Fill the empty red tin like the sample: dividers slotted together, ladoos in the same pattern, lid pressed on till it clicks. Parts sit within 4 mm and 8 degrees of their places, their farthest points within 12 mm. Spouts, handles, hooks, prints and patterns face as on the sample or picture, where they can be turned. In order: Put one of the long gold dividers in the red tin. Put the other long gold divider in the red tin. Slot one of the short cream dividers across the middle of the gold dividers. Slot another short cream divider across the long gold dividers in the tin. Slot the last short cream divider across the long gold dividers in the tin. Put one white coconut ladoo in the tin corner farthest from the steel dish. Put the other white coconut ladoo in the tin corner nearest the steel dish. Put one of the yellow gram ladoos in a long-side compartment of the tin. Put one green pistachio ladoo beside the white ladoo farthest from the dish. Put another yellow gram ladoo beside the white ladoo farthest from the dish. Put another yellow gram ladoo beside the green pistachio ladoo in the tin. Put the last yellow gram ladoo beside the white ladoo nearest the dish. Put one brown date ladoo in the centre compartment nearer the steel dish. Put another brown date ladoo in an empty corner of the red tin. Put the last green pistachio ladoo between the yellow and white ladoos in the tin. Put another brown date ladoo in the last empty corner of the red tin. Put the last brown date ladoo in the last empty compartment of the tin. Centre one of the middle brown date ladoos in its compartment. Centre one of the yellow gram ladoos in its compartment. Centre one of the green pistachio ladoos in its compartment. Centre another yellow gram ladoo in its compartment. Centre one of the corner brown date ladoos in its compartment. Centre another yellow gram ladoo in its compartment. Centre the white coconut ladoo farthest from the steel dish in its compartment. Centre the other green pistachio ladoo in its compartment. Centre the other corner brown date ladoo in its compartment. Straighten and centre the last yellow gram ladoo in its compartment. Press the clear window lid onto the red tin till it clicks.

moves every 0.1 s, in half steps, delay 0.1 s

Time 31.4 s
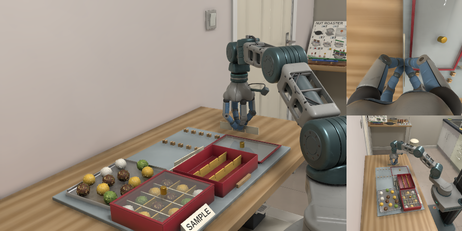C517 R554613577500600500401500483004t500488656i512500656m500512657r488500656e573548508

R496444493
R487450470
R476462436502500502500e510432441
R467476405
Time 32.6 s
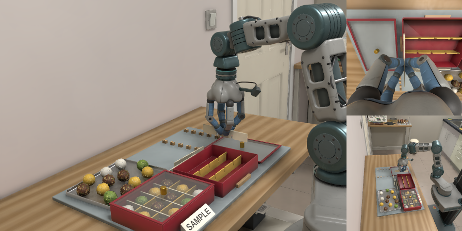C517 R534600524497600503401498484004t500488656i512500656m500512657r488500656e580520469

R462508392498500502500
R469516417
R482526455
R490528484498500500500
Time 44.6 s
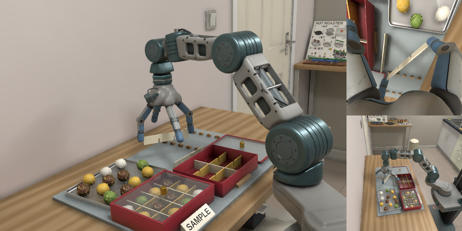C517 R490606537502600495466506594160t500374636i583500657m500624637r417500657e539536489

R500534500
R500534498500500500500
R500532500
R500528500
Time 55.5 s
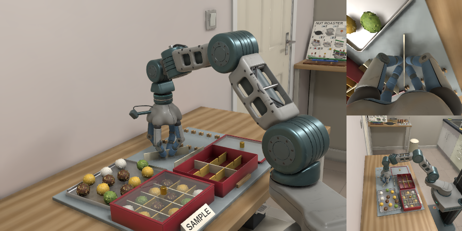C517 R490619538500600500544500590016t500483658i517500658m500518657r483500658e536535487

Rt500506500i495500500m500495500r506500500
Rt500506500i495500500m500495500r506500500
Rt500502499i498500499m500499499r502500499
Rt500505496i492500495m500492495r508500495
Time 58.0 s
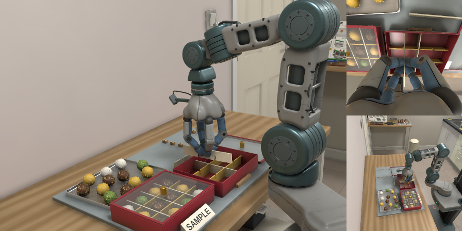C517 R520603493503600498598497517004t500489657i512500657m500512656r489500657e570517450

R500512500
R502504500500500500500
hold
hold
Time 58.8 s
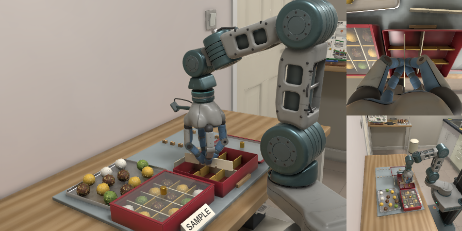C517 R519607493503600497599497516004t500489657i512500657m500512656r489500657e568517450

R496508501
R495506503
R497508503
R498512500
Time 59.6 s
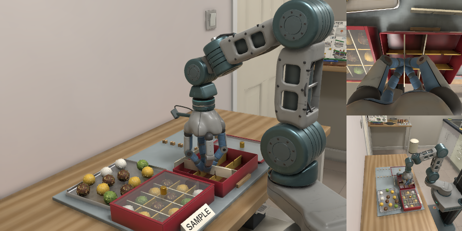C517 R519613493501600498599499516004t500489657i512500657m500512656r489500657e567517451

R502522500
R502520500
R498516500
R500512500
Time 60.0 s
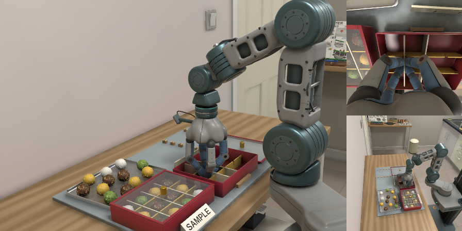C517 R519618493499600500599501516004t500489657i512500657m500512656r489500657e568517452

hold
hold
Rt500508496i487500493m501488494r512500493
Rt500503499i496500498m500496498r504500498
Rt500499500i501500500m500501500r499500500
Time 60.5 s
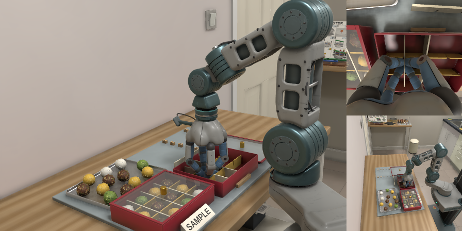C517 R519619493499600500599501516004t500489657i512500657m500512656r489500657e567517453

Rt500497500i503500500m500503500r497500500
Rt500495500i505500500m500505500r495500500
hold
R500502500t500497500
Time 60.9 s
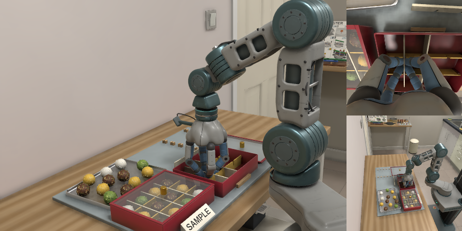C517 R519619493499600500599501516009t500486657i514500656m500514656r486500657e567517453

Rt500497500i505500501m500504500r497500500
R498498500m500504501
R498482500t500496501i506500502m500505501r496500501
R498464500i506500502
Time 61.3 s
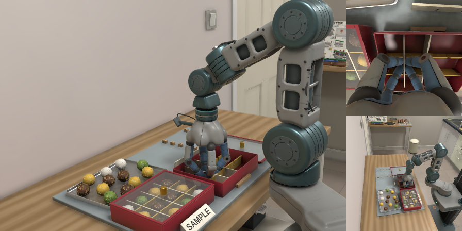C517 R519619493499600500599501516013t500484656i515500655m500516655r484500656e567517453

R498450502500496500500t500499500i503500501m500500501r499500500
R498446509500490500500i499500500r500500501
R493458526500470500500t500500501
R487474542502448500500i499500500
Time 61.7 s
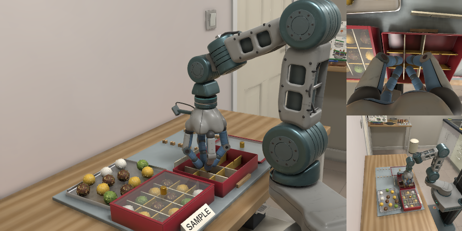C517 R519609494498600500598502520018t500482657i520500657m500519657r482500657e570517450

R482490551502436498500
R483500553500436498500m500501501r499500500
R485504552500436500500
R485504552502434500500
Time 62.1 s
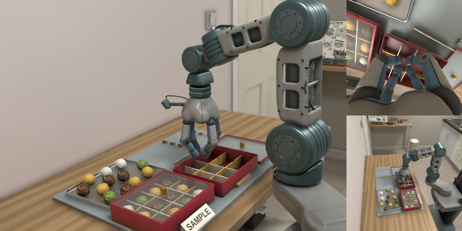C517 R516606504499600500581501558018t500481658i519500657m500519657r482500658e566517457

R482502551502434500500
R482502551502436500500
R485504552500436502500
R484504550500436500500
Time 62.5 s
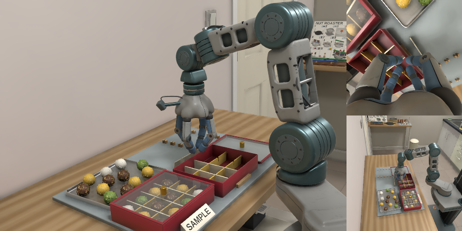C517 R512607515500600500545500589019t500481658i519500657m500519658r481500658e560519466

R484502549502438500500
R485502542502444500500
R490502531502460500500
R493502522500474502500
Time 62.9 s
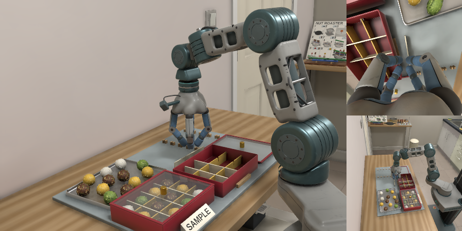C517 R509607525500600500501500600019t500481658i519500657m500519658r481500658e555522474

R496500511500486502500
R499500506502494500500
R498500502502498500500
hold
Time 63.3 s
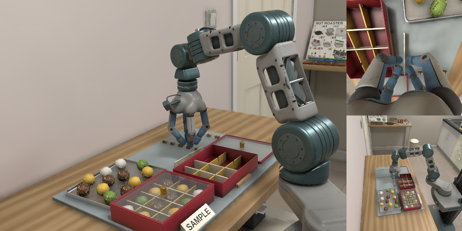C517 R508607528500600500488500599019t500481658i519500657m500519658r481500658e554523476

hold
hold
R500512500
R500526500e502508510
R500534500
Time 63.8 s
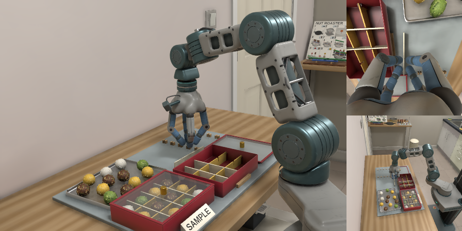C517 R508608528500600501488499599019t500481658i519500657m500519658r481500658e554523476

R502532500
R500528498
R500526500
R500524500
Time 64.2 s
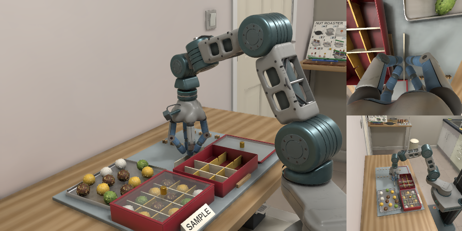C517 R508615528500600500488500599019t500481658i519500657m500519658r481500658e554525478

R500520500
R500510500
hold
hold
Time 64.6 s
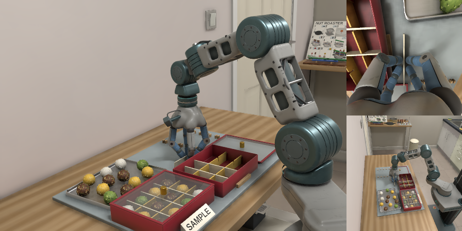C517 R508619528500600500488500599019t500481658i519500657m500519658r481500658e553526479

Rt500506500i496500501m500494500r505500500
hold
Rt500506499i495500500m500494499r505500500
Rt500506499i494500499m500493499r506500499
Rt500501500i499500500m500496500r506500500
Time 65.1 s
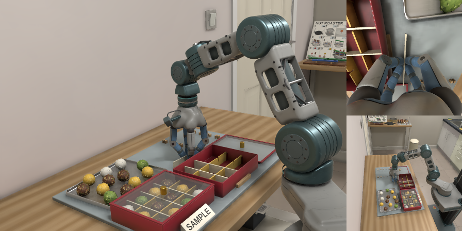C517 R508619528500600500488500599009t500487658i516500658m500514658r485500658e553526479

Rt500503499i495500498m500496498r504500498
Rt500507496i488500494m500489494r510500494
Rt500512493i482500489m500483489r516500489
R500498498t500512493i482500489m500482489r518500489
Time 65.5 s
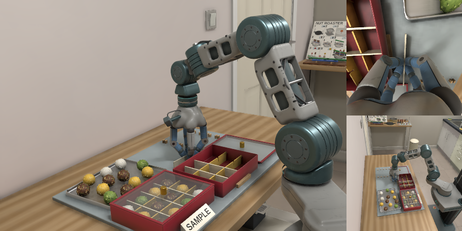C517 R508619528500600500488500599005t500488658i513500658m500512658r487500657e553526479

R500484500i483500490r517500490
R500466500r516500491
R500454500
R502452500
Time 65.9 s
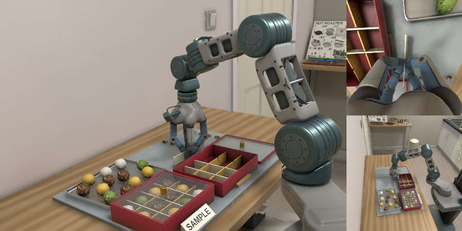C517 R508614528500600501488499599003t500489657i512500657m500511657r488500657e553525478

R502452500498502500500
R505452497498510498500
R518454490500530498500
R529462481500550498500
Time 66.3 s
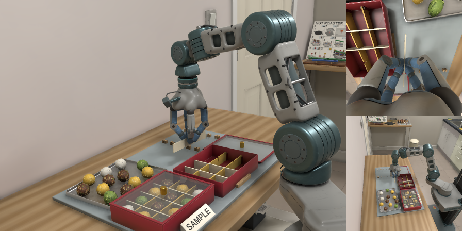C517 R509604528500600500494500600003t500489657i512500657m500511657r488500657e555523476

R538478479500560498500
R538492479500564498500
R540498479497566497500
R540498477497566497500
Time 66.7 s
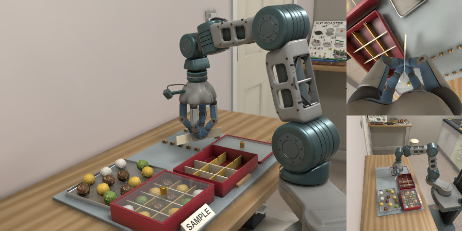C517 R517600523501600500538500593003t500489657i512500657m500511657r488500657e560520470

R540500477499566496500e526492478
R540500477501566496500
R540500479501566496500
R538502479500566498500
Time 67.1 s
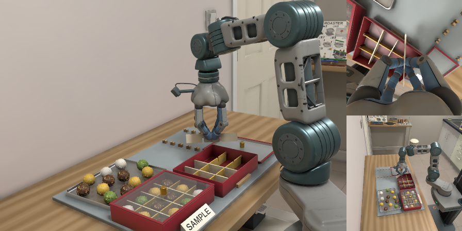C517 R526600518503600498577499564003t500489657i512500657m500511657r488500657e566518464

R538506479500566498500
R538512479501562496500
R525522484501544496500
R512528491500522498500
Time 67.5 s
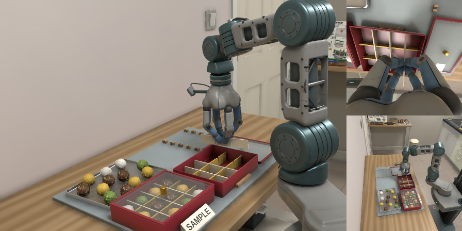C517 R534602514504600497597497523003t500489657i512500657m500511657r488500657e569517458

R506520499500508498500
R504510499500504500500
hold
R500500500500500500500
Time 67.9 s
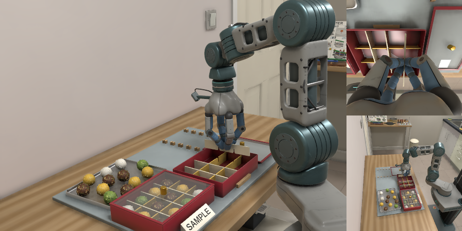C517 R535606513504600497599497516003t500489657i512500657m500511657r488500657e569517458

hold
hold
R500506500500496500500
R498512502500492500500
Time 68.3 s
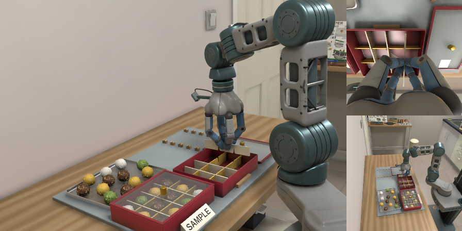C517 R535606513504600497599496516003t500489657i512500657m500511657r488500657e569517458

R498514502
R498512500
R498508500i484499491r516499491
R497506503
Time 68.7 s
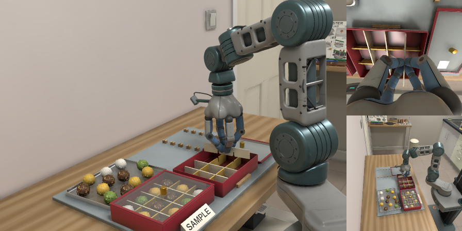C517 R535608514504600497598496519003t500489657i512500657m500511657r488500657e568517459

R497508503
R498514502
R502520500502500502500
R502524498503500505500
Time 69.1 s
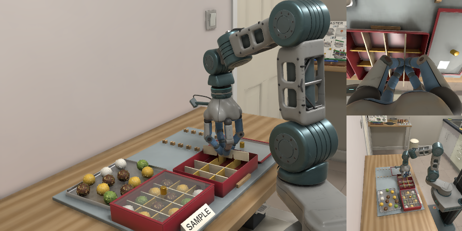C517 R534611514504600497598496519003t500489657i512500657m500511657r488500657e567517460

R502524498504500507500
R502522500503500505500
R502522500503500503500
R502522500
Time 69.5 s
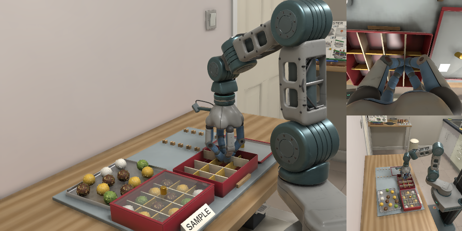C517 R534616514500600500598500519003t500489657i512500657m500511657r488500657e568517460

R502516500
R500512500
hold
hold
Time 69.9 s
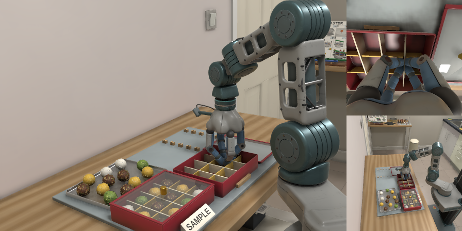C517 R534619514500600500598500519003t500489657i512500657m500511657r488500657e568517461

Ri484499491r516499491
Ri484499491r516499491
Rt500508496i488499494m500487493r512499494
Rt500503499i496500498m500496498r504500498
Rt500499500i501500500m500501500r499500500
Rt500497500i503500500m500503500r497500500
Rt500495500i505500500m500505500r495500500
Rt500493500i506500500m500506500r493500500
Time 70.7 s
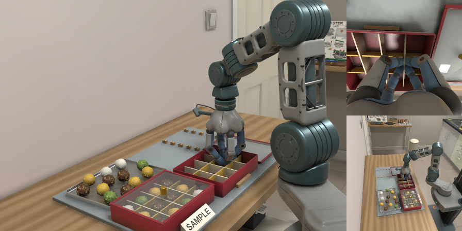C517 R534619514500600500598500519007t500487657i514500657m500513657r487500657e568517461

Rt500494500i508500501m500506500r492500501
Ri508500501r492500501
R500498500i509500502m500505501r491500502
R500482500t500495501i510500503r490500503e510498498
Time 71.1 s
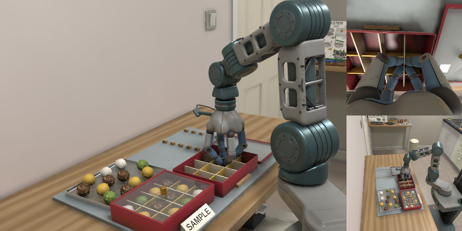C517 R535619514500600500598500519014t500483656i515500655m500517656r485500655e568517461

R498462500t500499501i503500502m500501501r496500502e514498491
R496446501t500505498i494500498m500492497r507500498
R484444501t500510495i485500493m500485493r516500493
R449458503498498502500t500511495i483500492m500484492r517500492
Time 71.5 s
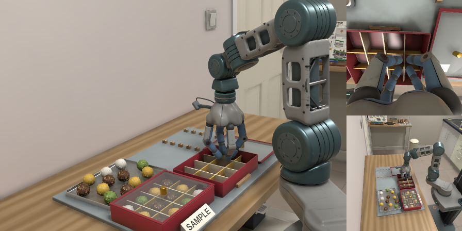C517 R534612514500600500598500519017t500482657i520500657m500518657r480500656e570517459

R413476507497496505500t500495503i506500503m500506503r494500503
R391490507497496505500t500496502i503500502m500502502r497500502
R385498507499496506500t500494503i507500504m500508504r493500504
R382500505499496506500
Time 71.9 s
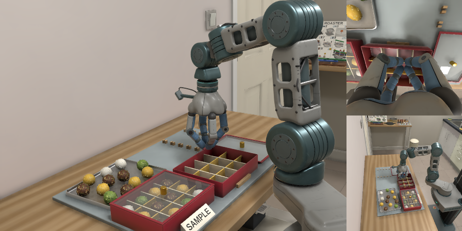C517 R518605515497600499598503521011t500484656i515500655m500514655r485500655e562518462

R382500505500496508500
R383502507498496509500
R383502507498496509500
R383502507500498508500
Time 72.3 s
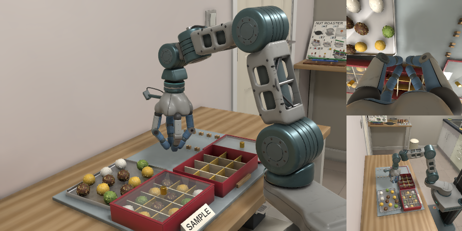C517 R493605516493600497597508524018t500481657i519500657m500519658r481500657e547521469

R383500507500498508500
R389500508500496508500
R399500508500496508500
R425500504
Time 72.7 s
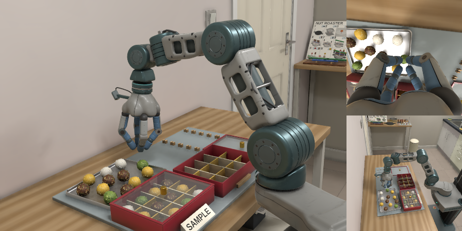C517 R468606518488599496596512526018t500481657i519500657m500519658r481500657e530529476

R451500502501498504500
R474500504
R488500503
hold
